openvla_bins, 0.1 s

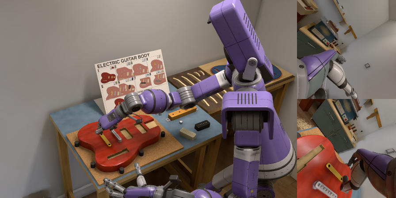R -203 154 1600, -28 50 82, -84 28 -47, 21, tips 17 22 107, 17 72 108, 7 44 74, -10 40 66. L -89 252 1142, -54 -51 66, 84 -38 39, 96, tips 15 12 123, 21 -106 124, 4 -106 125, -13 -107 122. Base. Camera 1181, 5 -81 -58

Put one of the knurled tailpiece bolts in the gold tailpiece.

128 128 128 128 128 128 49 128 128 128 128 128 128 128 128 128 128 128 128 128 128 128 128 128 128 255 128 128 128 128 128 128 128 128 128 128 128 128 133 133 125
